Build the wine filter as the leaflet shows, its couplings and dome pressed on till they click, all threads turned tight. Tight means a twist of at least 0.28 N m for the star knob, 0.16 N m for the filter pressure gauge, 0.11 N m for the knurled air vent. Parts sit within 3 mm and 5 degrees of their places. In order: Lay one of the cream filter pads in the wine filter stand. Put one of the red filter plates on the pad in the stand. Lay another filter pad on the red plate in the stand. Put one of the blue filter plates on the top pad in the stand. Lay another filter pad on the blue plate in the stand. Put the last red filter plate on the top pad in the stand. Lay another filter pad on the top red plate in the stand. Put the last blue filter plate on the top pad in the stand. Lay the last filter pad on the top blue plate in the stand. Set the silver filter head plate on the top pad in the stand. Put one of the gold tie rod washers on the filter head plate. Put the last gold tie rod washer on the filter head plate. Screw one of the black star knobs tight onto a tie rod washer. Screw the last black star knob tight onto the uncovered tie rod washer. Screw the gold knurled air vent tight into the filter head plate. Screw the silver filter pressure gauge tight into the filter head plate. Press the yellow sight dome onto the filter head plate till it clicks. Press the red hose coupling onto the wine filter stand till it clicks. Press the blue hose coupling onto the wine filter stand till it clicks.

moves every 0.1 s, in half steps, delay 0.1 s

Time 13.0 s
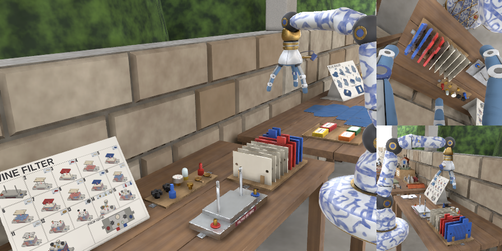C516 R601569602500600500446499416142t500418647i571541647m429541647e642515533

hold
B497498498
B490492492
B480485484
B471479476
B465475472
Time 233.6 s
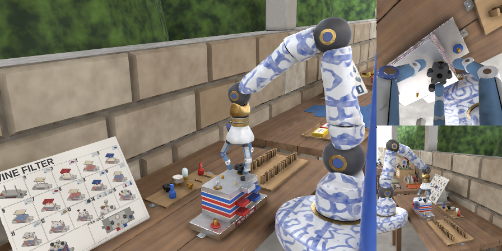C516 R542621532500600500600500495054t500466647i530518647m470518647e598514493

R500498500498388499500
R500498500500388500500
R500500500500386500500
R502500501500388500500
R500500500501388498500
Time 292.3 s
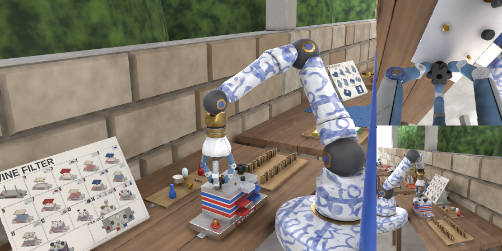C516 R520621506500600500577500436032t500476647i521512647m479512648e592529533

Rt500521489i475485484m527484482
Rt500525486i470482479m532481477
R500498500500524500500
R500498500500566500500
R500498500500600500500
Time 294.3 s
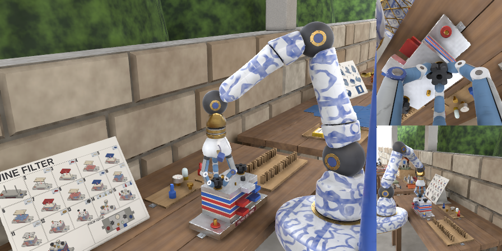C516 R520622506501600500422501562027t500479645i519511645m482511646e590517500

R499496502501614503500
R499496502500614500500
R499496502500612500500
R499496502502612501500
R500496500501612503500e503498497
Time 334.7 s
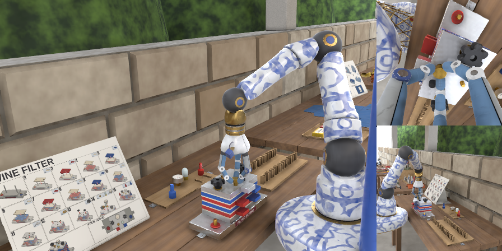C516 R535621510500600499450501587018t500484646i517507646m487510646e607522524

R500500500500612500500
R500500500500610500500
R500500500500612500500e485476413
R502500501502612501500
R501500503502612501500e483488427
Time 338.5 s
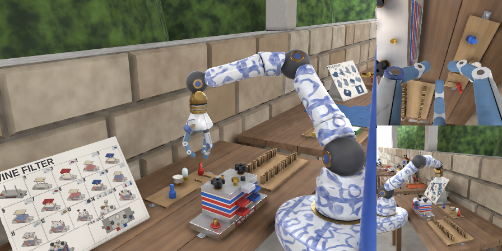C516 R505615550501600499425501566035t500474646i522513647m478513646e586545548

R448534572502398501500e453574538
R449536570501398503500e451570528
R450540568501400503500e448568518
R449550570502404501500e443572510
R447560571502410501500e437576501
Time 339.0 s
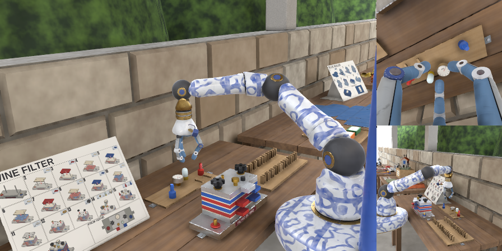C516 R492626568501600499401501483035t500474646i522513647m478513646e571564554

R457562554502436501500e454564497
R474556533503464503500
R490534515503486503500
hold
hold
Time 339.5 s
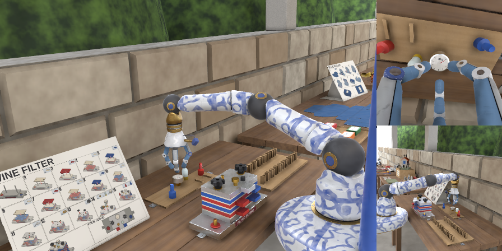C516 R485638576501600500412500453035t500474646i522513647m478513646e564575554

hold
hold
hold
R498506499t500496500i504502500m495502500
R498514499t500490500i509505500m491505500
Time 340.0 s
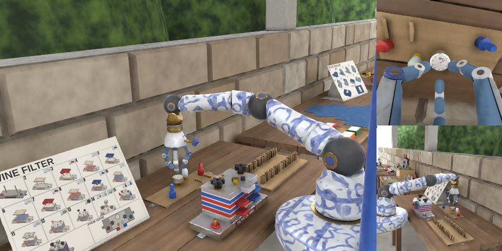C516 R485638576500600500412500453039t500472646i524514647m476514646e564574554

R498520499t500489500i510506500m489506500
R501522498
R501524498m496502500
R500526500
R500526500
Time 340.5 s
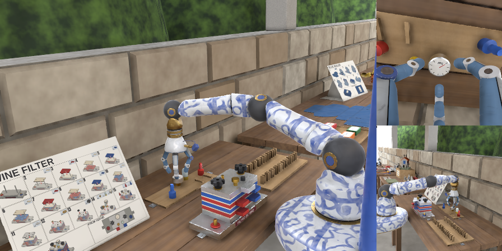C516 R485644576500600500412500453059t500463646i533519647m467519646e564577555

R500524500
R500520500
R500516500
R500510500
hold
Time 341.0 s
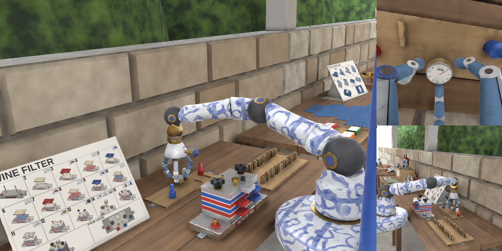C516 R485648576500600500412500453060t500463646i533519647m467519646e564579556

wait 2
Rt500505500i495497500m504497500
Rt500511500i490494500m509495500
Rt500511500i490494500m510494500
Rt500502499i497498499m503499499
Rt500507497i489494495m510495496
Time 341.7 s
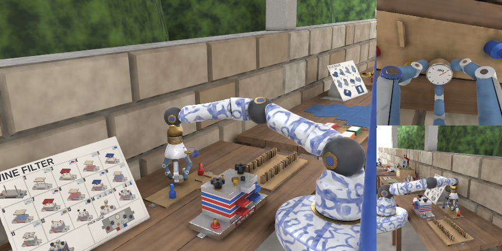C516 R485649576500600500412500453043t500471647i526515647m475515647e564579556

Rt500515494i480488490m518490491
Rt500520492i476486487m524486488
hold
R501490498
R501476498i477487489m522487489
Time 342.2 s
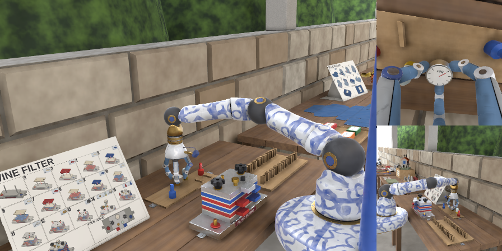C516 R485648576500600500412500453039t500472645i524514645m476514645e564579556

R510458487e514480503
R525438469
R543426446
R556422427498498499500
R566426414498496499500e572432502
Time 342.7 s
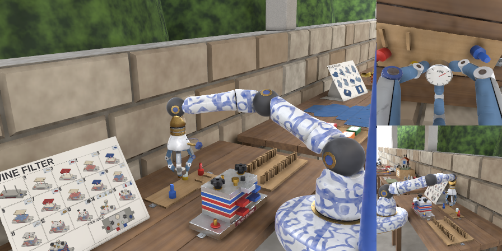C516 R493633566500600501412500453039t500472645i524514646m476514645e574566557

R571428412498496499500e572436498
R572430408498496499500e568438490
R572432408e564438484
R574438404497496497500e562442479
R574442404e559448476
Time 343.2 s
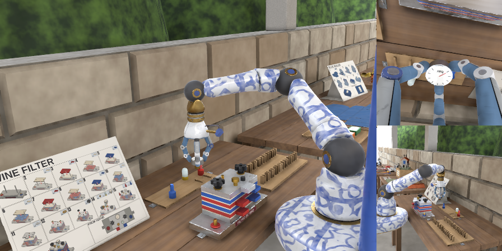C516 R509617545499600501413500451039t500472645i524514646m476514645e592550554

R571462405e554458478
R566488414498498499500e547470484
R551512436
R530526462
R511526483
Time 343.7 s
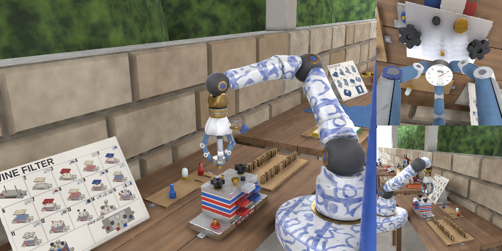C516 R526613524499600501414500449039t500472645i524514646m476514645e603543550

hold
hold
Ri478486488
hold
R500502500
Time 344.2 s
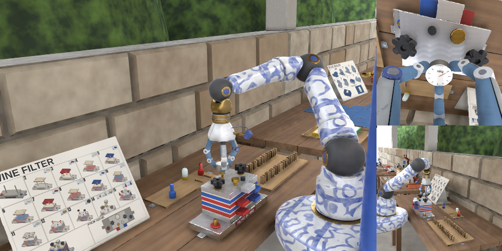C516 R526615523500600500414500449039t500472646i524513646m476514645e602543550

R499508502
R499512502
R502514501
R500512500
R500512500
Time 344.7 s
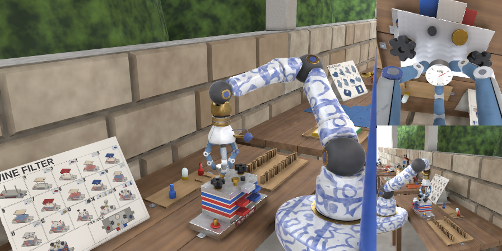C516 R526618524500600500414500449039t500472646i524513646m476514645e602544551

R500510500
hold
hold
R499506502500542500500e501488487
R500506500500584500500
R502506501500606500500m520485489
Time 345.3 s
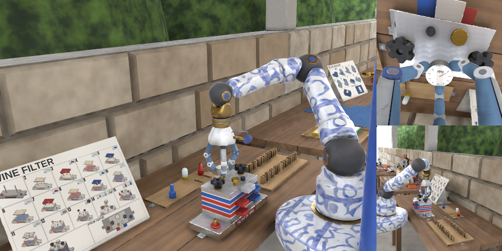C516 R526619523500600500403500474039t500473645i524513646m477514645e602540548

R502504501499608502500e505454455
R502504501499606502500
R502504501499606502500
R502504501499606502500e496460445
R502504501499608502500
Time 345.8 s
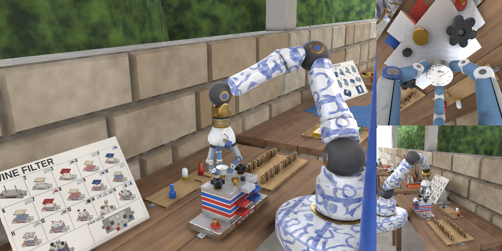C516 R526619523500600500422500563039t500473645i524513646m476514645e602529535

R502504501500608500500e492466443
R502504501500608500500
R502502501500608500500
R502502501502608501500e489474444
R502502501502608501500
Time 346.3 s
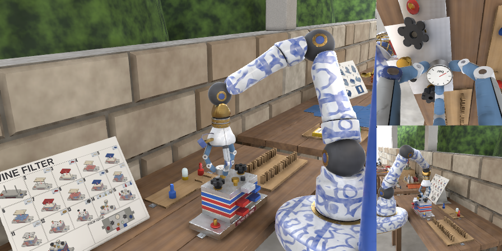C516 R526619523501600499497501600039t500473645i524513646m476514645e599521520

R503502499501606503500
R503502499502606501500e491486458
R503500499502600501500
R502500501500566500500i476488488
hold
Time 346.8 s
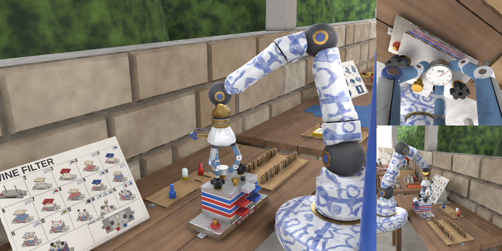C516 R526619523500600500576500565039t500473645i525513646m477514645e597518511

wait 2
Rt500509497i488493495m510492496
Rt500499500i500499500m501500500
R503502499i501500500m499500500
Rt500499500i501501500m499501500
Rt500499500i501501500m498501500
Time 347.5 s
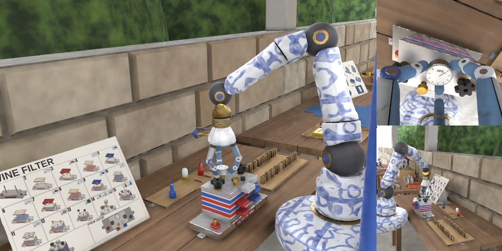C516 R526619523500600500579500561044t500470646i527514646m475515645e597518510

Rt500498500i501502500m498501500
Rt500497500i502502500m497502500
Rm498501500
Ri502501500m498501500
Rt500499500i502501500m498501500
R500498500500478500500t500498501i501502500m498501501
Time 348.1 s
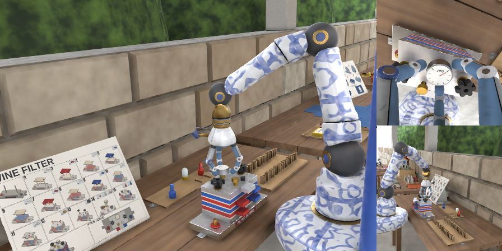C516 R526619523500600500579500561051t500467646i530516646m472516646e597518510

R500498500500434500500i501501500m498501501e507504522
R500500500500400500500i501501500
R499500502500388500500e512514546
R500500500500388500500
R500500500501388498500e514524557
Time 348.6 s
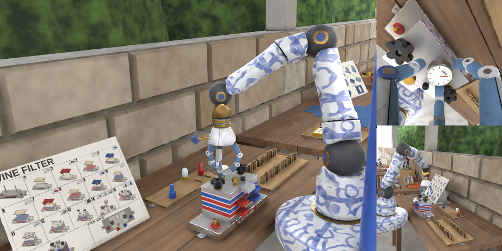C516 R526619523500600500511500599055t500465647i531518646m470517646e599520519

R500500500501388498500
R499500502498388499500
R500500500498388499500e511536565
R500500500500388500500
R500500500501388498500e505544564
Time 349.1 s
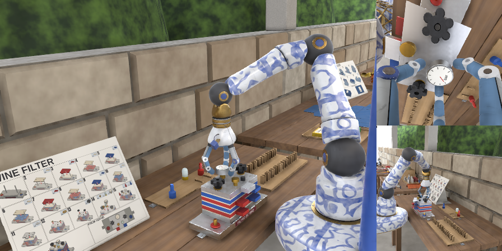C516 R526619523500600500416500554055t500465647i531518646m470517646e602529534

R500500500501388498500
R500500500501388498500e498552559
R500500500500388500500
R500500500500388500500
R500500500501388498500e491552546
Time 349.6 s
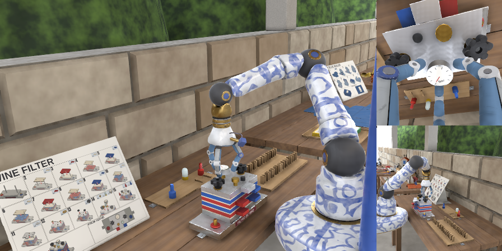C516 R526619524500600500406500467055t500465647i531518646m470517646e603541549

R499500497501388498500
R498500499501388498500e487554540
R500500500501388498500
R500500500501388498500e488554532
R501500498500388500500
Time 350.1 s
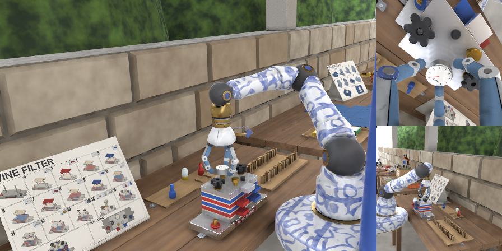C516 R526619523500600500478500402055t500465647i531518646m470517646e599555559

R500500500500388500500e486552525
R500498500501388498500
R500500500501388498500e480548518
R500500500500388500500
R500500500500388500500e490526509
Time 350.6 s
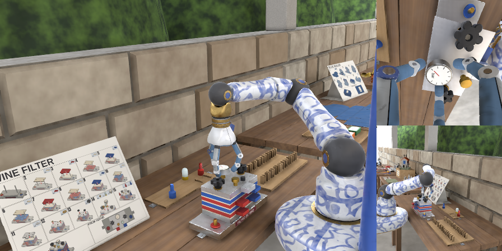C516 R526619524500600499571499429055t500465647i531518646m470517646e596568564

R501500498502412501500e496504500
R501500498502454501500
hold
hold
hold
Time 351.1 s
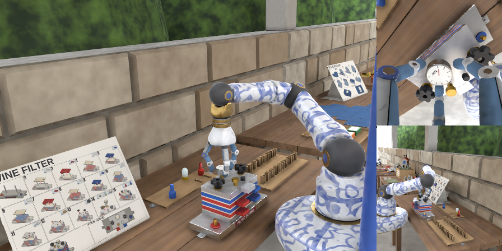C516 R526619523500600500593500463055t500465647i531518646m470517646e595569565

Rt500506500i496498500m505498500
Rt500511500i491495500m509495500
Rt500503499i496498499m504498499
Rt500509497i488493496m512493496
Rt500516493i481489491m519489490
R500498500t500520491i476486488m524486487
R500498500500524500500t500519492m523487488
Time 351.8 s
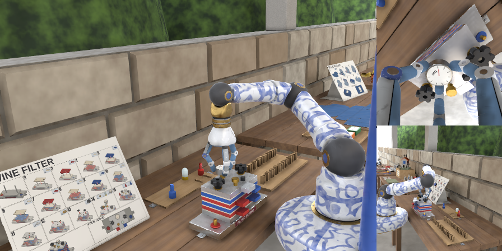C516 R526619523500600500593500462040t500472646i524514646m477514646e595569565

R500498500500568500500
R500498500500602500500i478487489m522486489
R500498500500614500500e516452481
R502498501499614502500
R502498501499614502500
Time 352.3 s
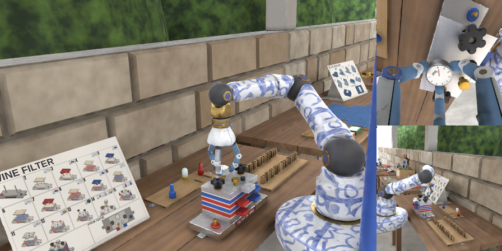C516 R526619523500600500536500407039t500472646i524514645m477514646e599558560

R502498501499614502500e513448471
R502498501500616500500
R502498501500616500500e509450467
R503498499500614500500
R502498501499614502500
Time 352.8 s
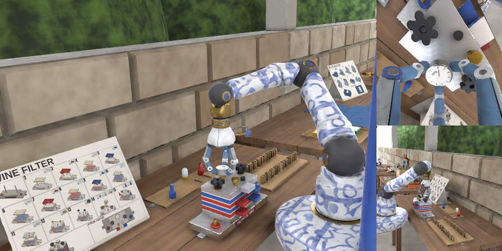C516 R526619523501600500439500421039t500472646i524514645m476514646e601545552

R503498499499614502500
R503498499500614500500i479486489m522485488e504450450
R503498499500614500500
R503498499500616500500
R503498499500614500500e497454441
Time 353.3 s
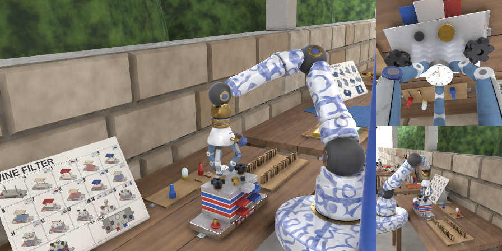C516 R526619524500600500400500501039t500472645i524514645m476514646e602531538

R503498499500614500500
R503498499499614502500e494462438
R503498499502614501500
R503498499500614500500e487470439
R503498499500614500500
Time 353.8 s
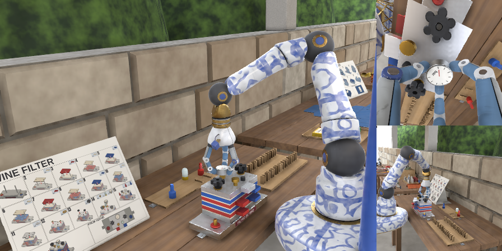C516 R526619524501600500458500591039t500472645i524514646m477514646e600522522

R503498499500614500500e488480448
R501498498502614501500
R501498498502614501500
R501498498502614501500e490490466
R503498499500616500500
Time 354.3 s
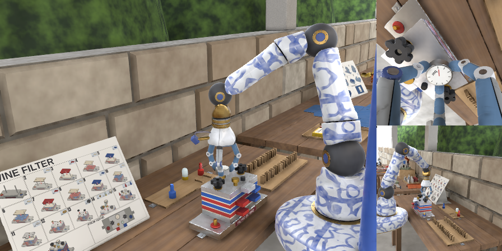C516 R526619523500600500547500588039t500472646i524514646m477514646e596518510

R502498501500590500500
R500498500500546500500
Rm520484488
hold
hold
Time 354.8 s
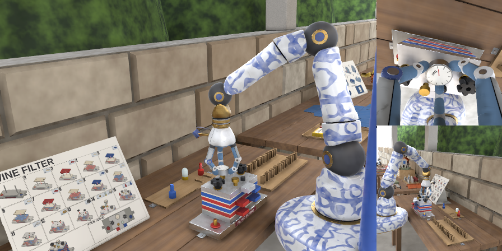C516 R526619523500600499584500554039t500472646i524514646m477513646e595517508

Rt500509497i489492495m511492495
Rt500501500i500499500m501500500
Rt500499500i501500500m499501500
Rt500499500i501501500m499501500
Rt500498500i501501500m499501500
Rt500498500i502501500m498501500
Rt500496500i503501500m497502500
Rt500498500i503501500m496502500
Rt500498500i502502500
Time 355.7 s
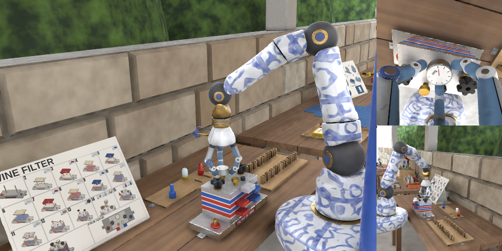C516 R526619523500600500584500554050t500466646i529516646m472516646e595517508

Rt500499500i502502500m497501500
R500500500500478500500
R500500500500436500500t500499500e508502514
R502500501500402500500
R502500501500390500500e510508530
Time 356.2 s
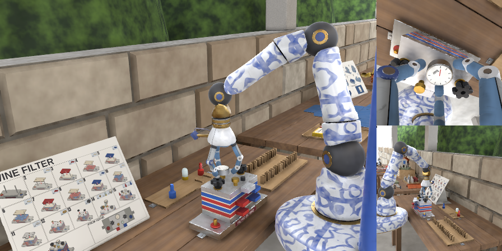C516 R526619524500600500549500587055t500465646i531518646m469517646e596518510

R501500498500390500500
R500500500500390500500e512514541
R500500500501390498500
R499500502501390498500e513522554
R500500500498390499500
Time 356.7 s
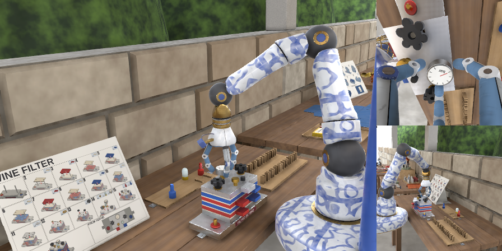C516 R526619523500600500454500589055t500465646i531518646m469517646e599521520

R500500500498388499500
R500500500500390500500e510534564
R500500500501390498500
R500500500501390498500
R498500499501390498500e503546559
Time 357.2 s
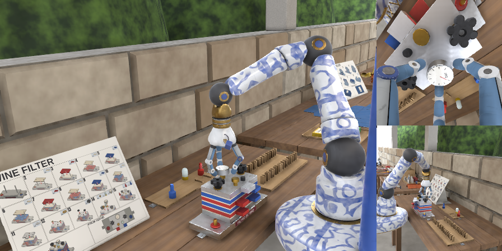C516 R526619523500600500402500519055t500465646i531518646m469517646e602530536

R500500500500390500500
R500500500498390499500
R500500500501390498500e495550552
R498500499501390498500
R500500500501390498500
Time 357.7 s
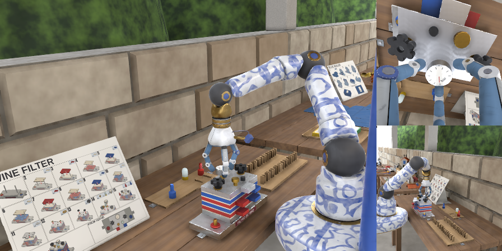C516 R526619523500600500437500422055t500465646i531518646m469517646e602543550

R501500498500390500500e491552539
R500500500500390500500
R499500502501390498500e487554534
R500500500501390498500
R501500498500390500500e485552527
